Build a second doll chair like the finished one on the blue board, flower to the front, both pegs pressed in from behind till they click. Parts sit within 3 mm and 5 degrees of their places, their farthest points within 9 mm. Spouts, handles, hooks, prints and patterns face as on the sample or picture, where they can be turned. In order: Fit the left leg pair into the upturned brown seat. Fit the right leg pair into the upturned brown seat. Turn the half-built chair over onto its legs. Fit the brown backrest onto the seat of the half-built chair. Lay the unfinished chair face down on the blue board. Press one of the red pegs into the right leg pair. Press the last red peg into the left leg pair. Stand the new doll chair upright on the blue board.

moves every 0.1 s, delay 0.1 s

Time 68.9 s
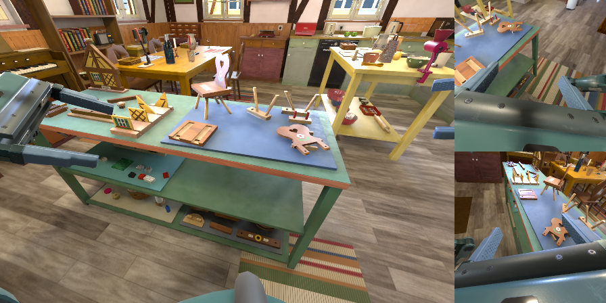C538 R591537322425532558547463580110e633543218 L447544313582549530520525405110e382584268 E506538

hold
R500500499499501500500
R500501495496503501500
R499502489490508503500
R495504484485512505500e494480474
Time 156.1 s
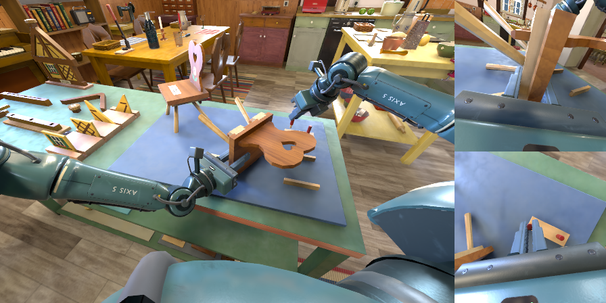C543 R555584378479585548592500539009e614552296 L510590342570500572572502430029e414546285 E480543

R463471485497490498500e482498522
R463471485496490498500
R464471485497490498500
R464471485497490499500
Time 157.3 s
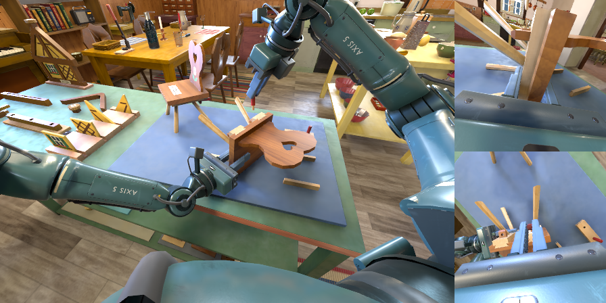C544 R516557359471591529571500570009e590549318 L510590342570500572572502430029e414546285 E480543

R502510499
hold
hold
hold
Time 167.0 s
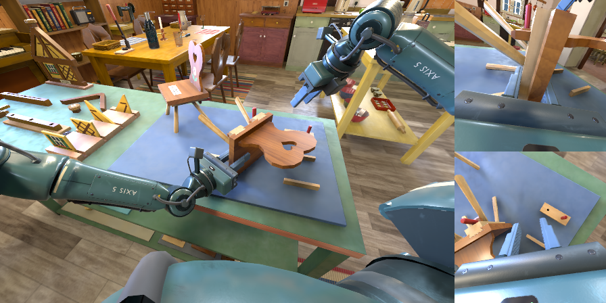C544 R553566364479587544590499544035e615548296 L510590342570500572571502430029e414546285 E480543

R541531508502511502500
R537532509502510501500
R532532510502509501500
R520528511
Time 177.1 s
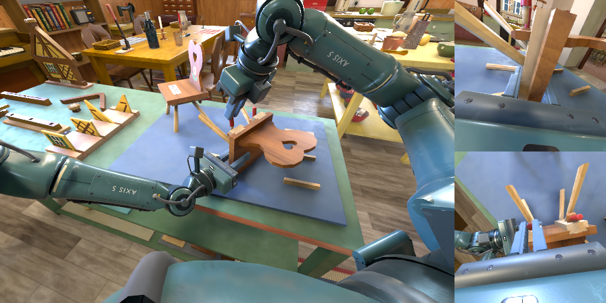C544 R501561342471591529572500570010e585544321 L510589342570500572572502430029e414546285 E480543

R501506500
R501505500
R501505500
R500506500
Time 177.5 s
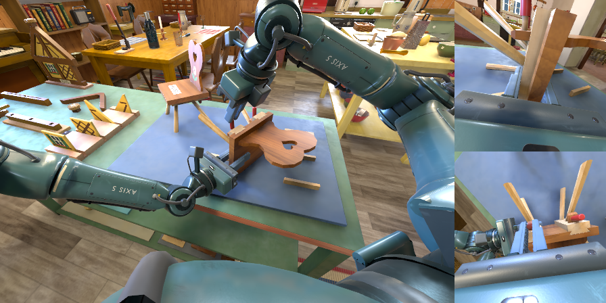C544 R501563342472592529571500570010e585545321 L510589342570500572572502430029e414546285 E480543

R501507500
R501507500
R501508500
R501508500499500499500
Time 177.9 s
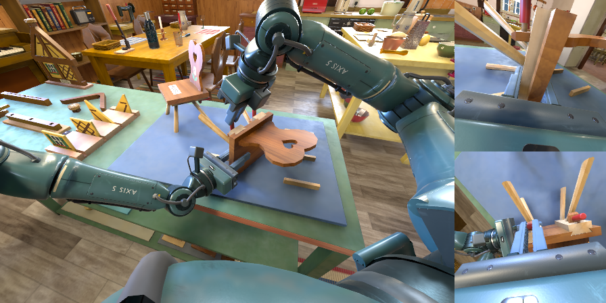C543 R502565342471591529571500570010e586546321 L510589342570500572572502430029e414546285 E480543

R501509500
R501511500498500498500
R501513500
R501514500
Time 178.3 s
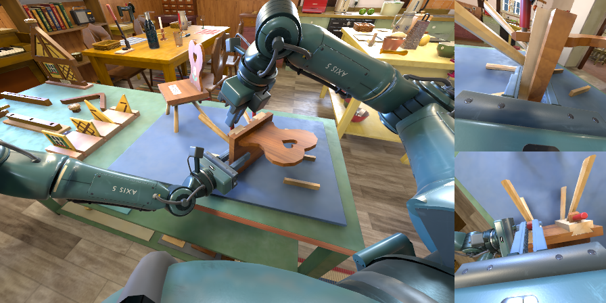C543 R502566342471591529571500570010e586546321 L510590342570500572572502430029e414546285 E480543

R501512500497500498500
R501515500
R502517499497500497500
R502518499
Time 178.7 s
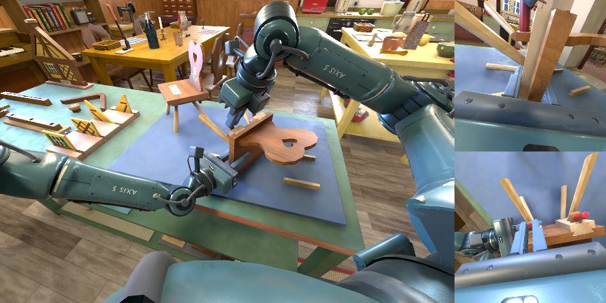C543 R502567342472592529571500570010e586547321 L510590342570500572572502430029e414546285 E480543

hold
hold
hold
hold
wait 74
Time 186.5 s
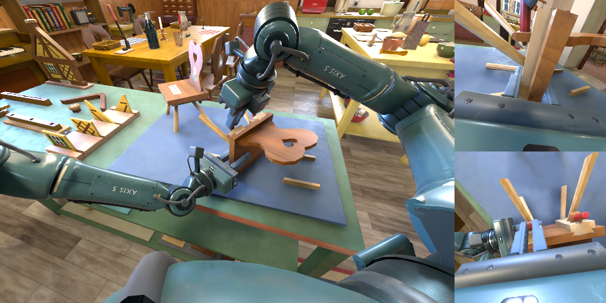C543 R502567342472592529571500570010e586547321 L510590342570500572572502430029e414546285 E480543

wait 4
R501508500498500499500
R500500501499500500525
R500498501500500500500
hold
hold
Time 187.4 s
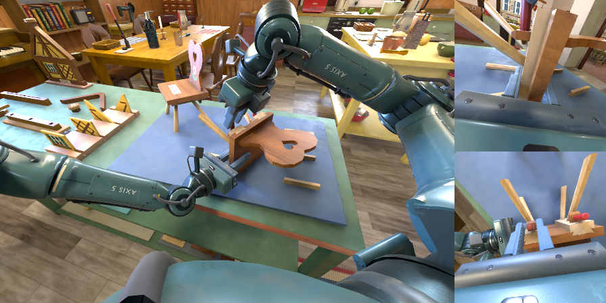C544 R502566341472591529571500570027e586546321 L510589342570500572572502430029e414546285 E480543

hold
hold
R500499501
R500489501
R503478502
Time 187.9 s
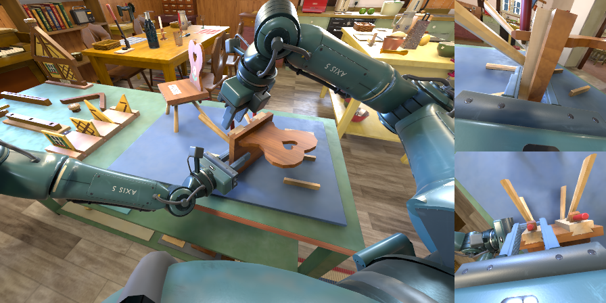C544 R502566341472592529571500570035e586546321 L510589342570500572571502430029e414546285 E480543

R517474505
R533475509
R546481512
R550487514
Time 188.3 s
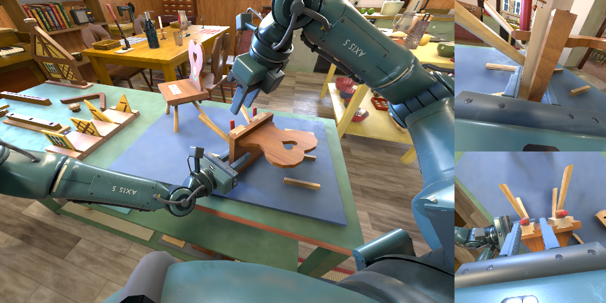C544 R509555343472591529571500570035e590542319 L510589342570500571571502430029e414546285 E480543

R552491514
R552491514 L499507500497500501500
R551491514 L500501500495500498500
R549491514 L501493500492500495500
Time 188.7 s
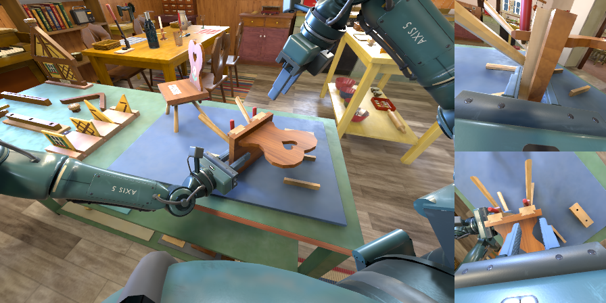C544 R532550349472591529571500570035e604542308 L510589342570500571571502430029e414546285 E480543

R540492511e517497481 L502482498488500490500
R529494507e511495486 L503475496486501487500
R515497503e505498494 L502475498487501486500
Re501499498 L503479498488500486500
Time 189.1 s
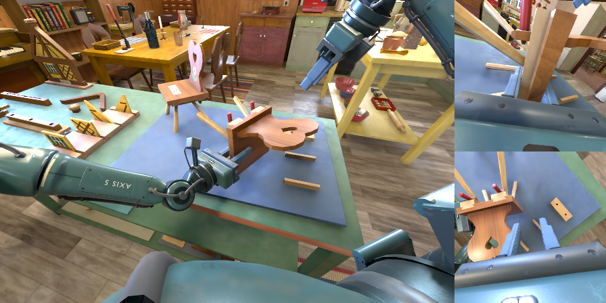C544 R549547353472592529571500570035e612541299 L511584341570503571570483431029e411543284 E480543

L502483498488500486500
L503485497488500487500
L502486498488500487500
L503487497488500486500
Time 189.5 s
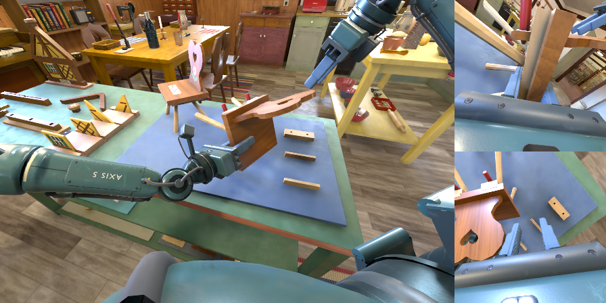C544 R551546353472592529571500570035e612541299 L512576340571503571564456438029e408542282 E480543

L502489498488500486500
L502491498488500487500
L502492498488500486500e497509498
L502494497489500486500
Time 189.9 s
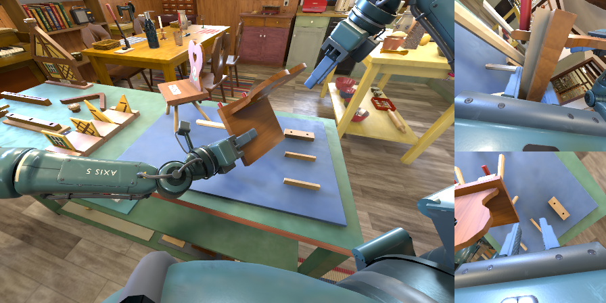C544 R551547353472592529571500570035e612541299 L513572339571503570553432449029e406545281 E480543

L502496497488500487500
L502498498488500487500
L502499499488499486500
L501500499488499486500
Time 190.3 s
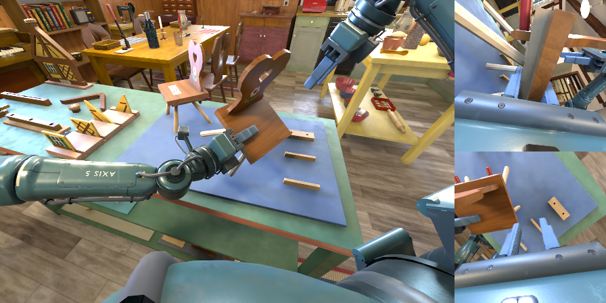C544 R551547353472592529571500570035e612541299 L514570338572502570538415464029e405550280 E480543

L501500498489500487500
L502500498488500487500
L502500498488500487500
L502501498489500487500
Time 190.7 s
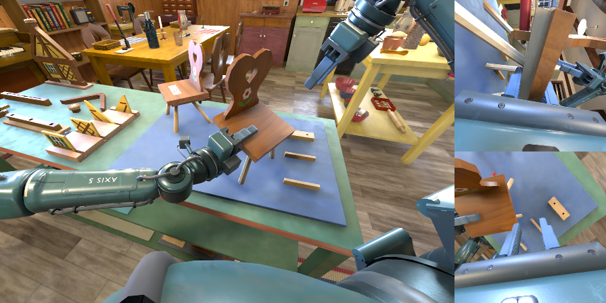C544 R551547353472592529571500570035e612541299 L514571337572502570519403483029e404558278 E480543

R500500500 L501504498490500488500e499518495
L501508498492500491500
L501511499497500495500
L500512500500500498500
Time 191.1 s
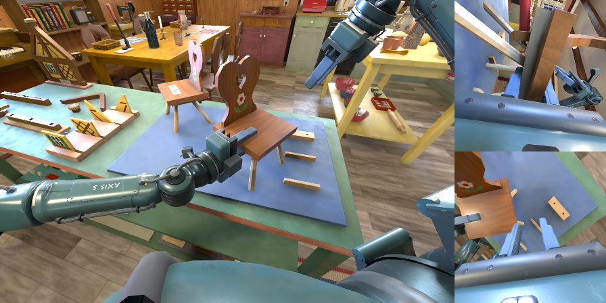C544 R551547353472592529571500570035e612541299 L515573337572502570502400500029e404565277 E480543

L500508499
hold
L500501500
hold
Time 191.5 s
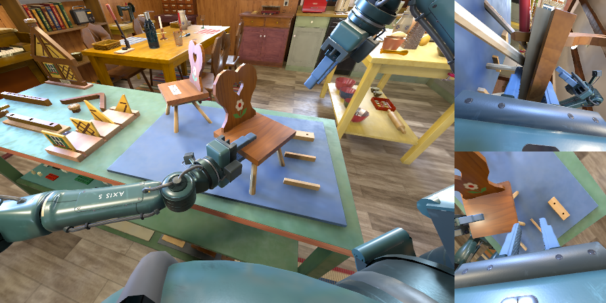C544 R551547354472592529571500570035e612541299 L515577337572500570501400500029e405570275 E480543

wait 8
L500500500499500500531
hold
hold
L500500500
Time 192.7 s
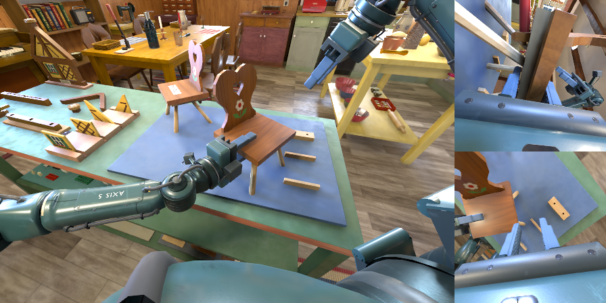C544 R551547354472592529571500570035e612541299 L515577337572501570501400500039e405569275 E480543

hold
hold
hold
hold
L498500498
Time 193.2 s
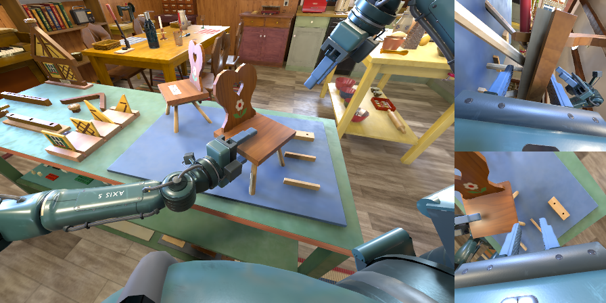C544 R551547354472592529571500570035e612541299 L515577337572501570501400500060e405569276 E480543

L491500491
L482500483
L473500474
L468496469e466497473
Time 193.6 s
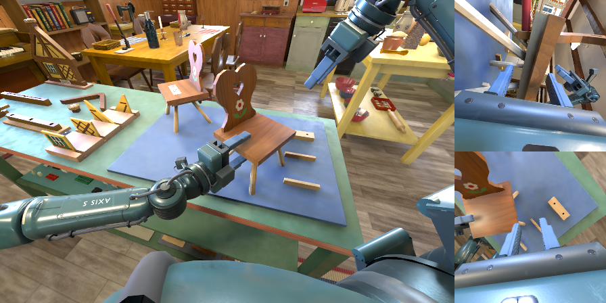C544 R551547354472592529571500570035e612541299 L509577331572501570501400500060e400569273 E480543

L468487469e466488473
L472479473e471481477
L480478481e479479484
L488482488e486483490
